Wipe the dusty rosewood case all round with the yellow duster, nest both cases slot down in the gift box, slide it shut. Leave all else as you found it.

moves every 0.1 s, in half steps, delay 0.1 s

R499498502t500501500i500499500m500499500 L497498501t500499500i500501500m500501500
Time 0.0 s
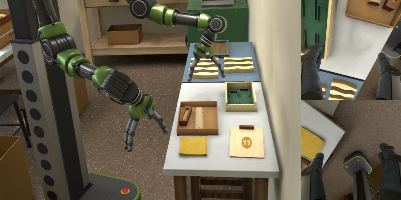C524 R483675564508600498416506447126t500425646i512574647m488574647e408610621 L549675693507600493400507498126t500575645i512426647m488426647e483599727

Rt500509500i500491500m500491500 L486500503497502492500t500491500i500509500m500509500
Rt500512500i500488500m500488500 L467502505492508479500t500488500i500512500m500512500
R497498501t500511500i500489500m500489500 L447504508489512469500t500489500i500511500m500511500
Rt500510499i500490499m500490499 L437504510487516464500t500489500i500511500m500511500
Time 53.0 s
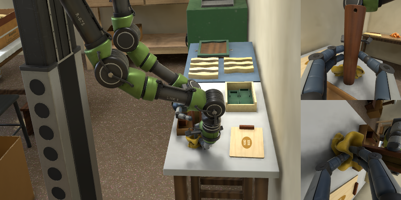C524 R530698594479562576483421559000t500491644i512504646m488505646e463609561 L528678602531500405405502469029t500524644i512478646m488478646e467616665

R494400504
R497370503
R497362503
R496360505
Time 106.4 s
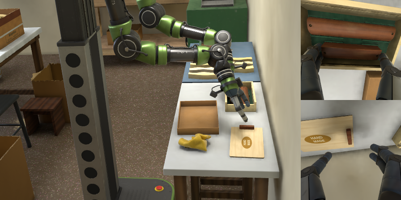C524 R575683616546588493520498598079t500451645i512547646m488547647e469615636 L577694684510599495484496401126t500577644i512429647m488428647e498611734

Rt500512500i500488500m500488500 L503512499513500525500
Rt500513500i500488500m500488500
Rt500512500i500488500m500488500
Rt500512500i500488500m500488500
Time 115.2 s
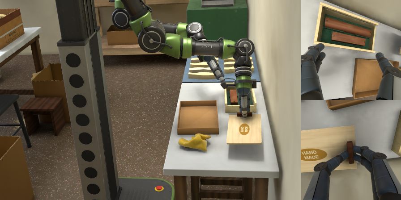C524 R572680614510600499522498597007t500487644i512511646m488511646e482612634 L560675686547583471494470405121t500570646i512431647m488431647e455614751

R400428474495510456500
R398430474496510455500 L494500499498498499500
R400432474496510455500
R400434474496510455500
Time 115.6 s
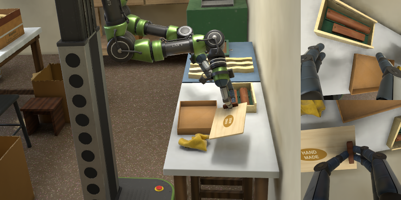C524 R555667609537593496527493596007t500488644i512511646m488511646e453616635 L556676687550581470497467406121t500570646i512431647m488431647e452613752

R399432476496510455500
R399432476496510455500
R417444482510528461500
R448466489536560472500
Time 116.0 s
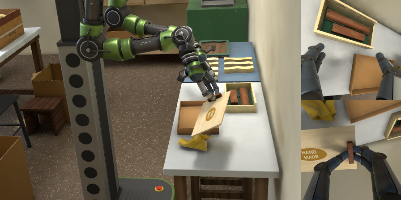C524 R541657605557582493530488595007t500488644i512511646m488511646e427611640 L556676687550581470497467406121t500570646i512431647m488431647e452613752

R479484493563588479500 L499500502
R497496497578602486500
R503500499584606488500
R502500501587606490500
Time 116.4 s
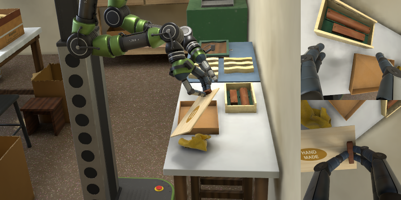C524 R536653603563577490565454560007t500488644i512511646m488511646e431612642 L556676687550581470497467406121t500570646i512431647m488431647e452613752

R499500502588608488500
R497498501588608488500
R497498501588606488500
R497498501588606488500
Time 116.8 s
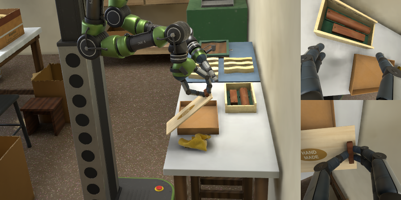C524 R537654603563577490576436484007t500488644i512511646m488511646e439614643 L556676687550581470497467406121t500570646i512431647m488431647e452613752

R499500502587606485500
R497500501587606485500
R497500501587606485500
R497498501587606485500
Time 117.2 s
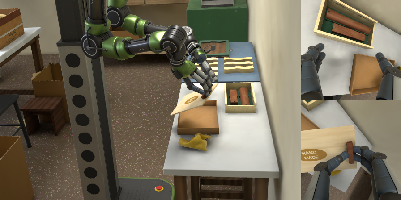C524 R537654603562577490539458418007t500488644i512511646m488511646e440614647 L556676687550581470497467406121t500570646i512431647m488431647e452613752

R510508498572590494500
R531528494549562512500
R554546486527534529500t500526486m500478489
R566556483516516539500
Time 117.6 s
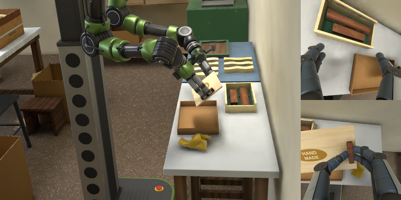C524 R539656603557582490493493400007t500488644i512511646m488511646e443614645 L556676687550581470497467406121t500570646i512431647m488431647e452613752

R570560480510510542500
R570560480510510542500
R567560481510510542500
R566560483510510542500
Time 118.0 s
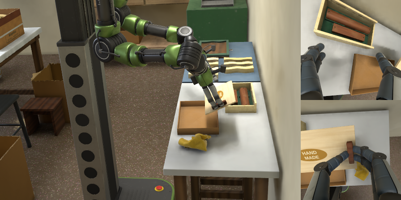C524 R552669599532595493486498401007t500487644i512511646m488511646e459616632 L556676687550581470497467406121t500570646i512431647m488431647e452613752

R566558483510510542500
R569560482510510542500
R563558486510510537500
R553558494509508530500
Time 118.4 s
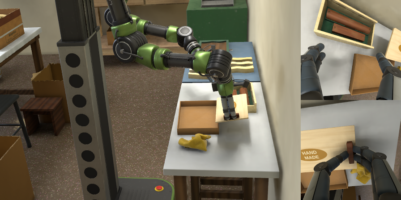C524 R562678597510599497481499402007t500487644i512511646m488511646e481611621 L556676687550581470497467406121t500570646i512431647m488431647e452613752

R536552507507506520500
R519544517
R505530518
R501514513500500500500
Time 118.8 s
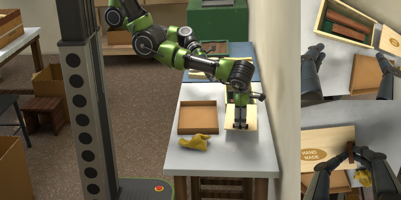C524 R568688597498600500478500402007t500487644i512511646m488511646e491607617 L556676687550582470497467406121t500570646i512431647m488431647e452613752

hold
R499500502
hold
hold
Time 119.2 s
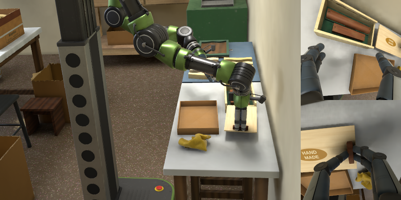C524 R568689599498600500478500402007t500487644i512511646m488511646e492606617 L556676687550581470497467406121t500570646i512431647m488431647e452613752

R497500507501502498500
R496500514
R497502518
R499500517
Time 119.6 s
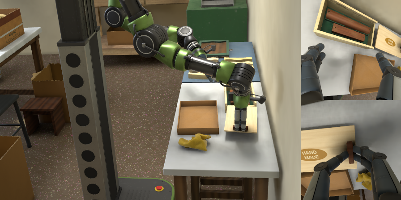C524 R568689600498600500477500403007t500487644i512511646m488511646e490607618 L556676687550581470497467406121t500570646i512431647m488431647e452613752

R501502513
R501504509
R499504508
R499500508501500498500
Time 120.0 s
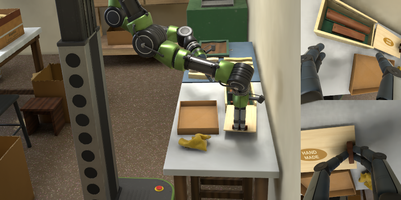C524 R568690602498600500477500403007t500487644i512511646m488511646e490607619 L556676687550581470497467406121t500570646i512431647m488431647e452613752

R497498507500500496500
R495496507
R495496507500500496500
R496498509
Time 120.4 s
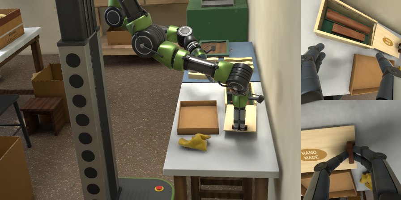C524 R568690603500600500477500403007t500487644i512511646m488511646e489608620 L556676687550581470497467406121t500570646i512431647m488431647e452613752

R499498508499500497500
R501496509
R504496511500496500500
R506496511
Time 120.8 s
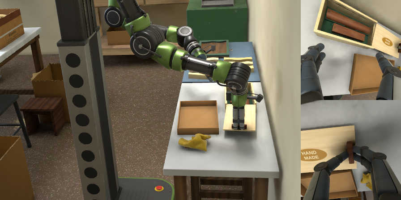C524 R568690604501600500477500403007t500488644i512511646m488511646e488608621 L556676687550581470497467406121t500570646i512431647m488431647e452613752

R506498507500496500500
R503498503
hold
Rm500477488
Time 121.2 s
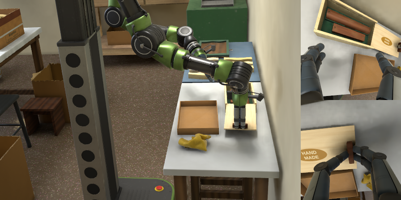C524 R569690605501600500479500402007t500487644i512511646m488511646e489608620 L556676687550581470497467406121t500570646i512431647m488431647e452613752

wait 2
R504496506500496500500
R510496511500494500500
R515496515500492500500
R515498520500492500500
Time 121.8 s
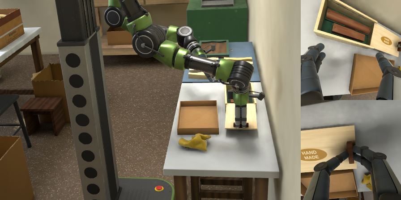C524 R571690607501600500483500402007t500487644i512511646m488511646e491607620 L556676687550581470497467406121t500570646i512431647m488431647e452613752

R515498535500492500500
R518496555498494499500
R514496578
R513496591500498500500
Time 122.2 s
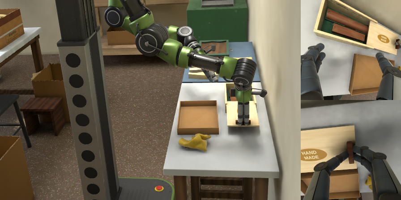C524 R574690616501600499486499401007t500487644i512511646m488511646e492607623 L556676687550581470497467406121t500570646i512431647m488431647e452613752

R513498597
R514498600
R514500600
R514498600
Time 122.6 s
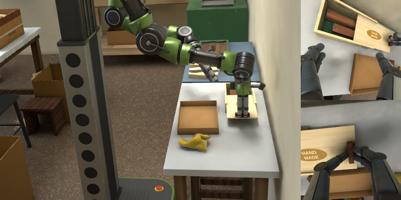C524 R576690631501600499486499401007t500487644i512511646m488511646e492608628 L556676687550581470497467406121t500570646i512431647m488431647e452613752

R512498599
R510498598
R509498591
R510498578t500525487i500477489
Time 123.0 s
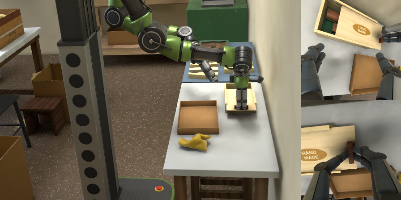C524 R578690647501600499486499401007t500487644i512511646m488511646e493608634 L556676687550581470497467406121t500570646i512431647m488431647e452613752

R509498560
R505498544
hold
R500498511
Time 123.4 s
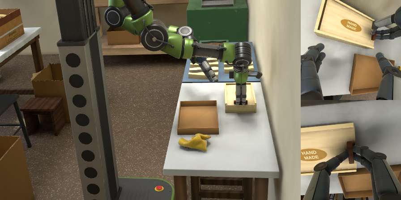C524 R579690655501600499486499401007t500487644i512511646m488511646e494607636 L556676687550581470497467406121t500570646i512431647m488431647e452613752

hold
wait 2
Rt500513494i500488495m500488494
Rt500501500i500499500m500499500
Rt500499500i500501500m500501500
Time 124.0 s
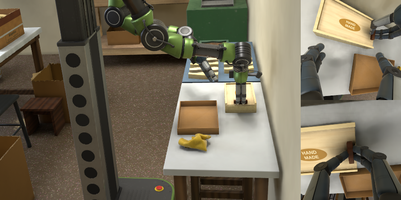C524 R579689656501600499486499401010t500486645i512513647m488513646e494607636 L556676687550581470497467406121t500570646i512431647m488431647e452613752

Rt500497500i500503500m500502500
Rt500497500i500503500m500503500
Rt500492500i500509500m500509500
Rt500491501i500512500m500512500
hold
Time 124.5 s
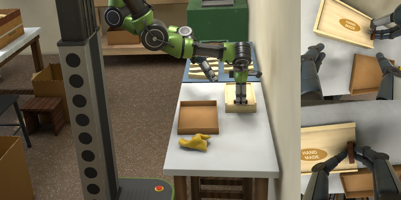C524 R579689656501600499486500401023t500480645i512520646m488520646e494607636 L556676687550581470497467406121t500570646i512431647m488431647e452613752

Rt500494501i500505500m500505500
Rt500495500i500501500m500501500
R496486498i500499500 L488488517502500501500
R494460498499500497500t500497500 L471468548503500503500
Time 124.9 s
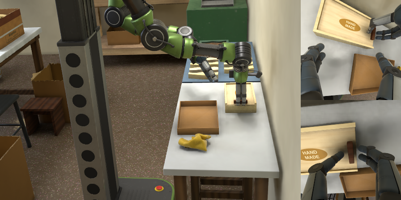C524 R579689656501600499486500401034t500474645i512525646m488525646e494607636 L556676687549582470497467406121t500570646i512431647m488431647e452613753

R490442493501500487500t500500501 L453450578504500506500
R480440487503500473500t500501500 L440440594508498506500
R467450479503500462500t500502500 L447446582509498504500
R463458475504500456500 L465466550
